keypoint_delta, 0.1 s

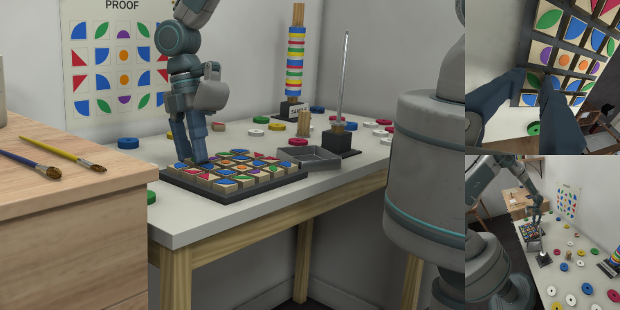R -58 307 1043, 21 96 -21, 68 -30 -68, 32. Base. Camera 348, 1 28 96, 100 -4 0

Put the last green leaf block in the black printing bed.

R500504500521491480479510522 B500500500
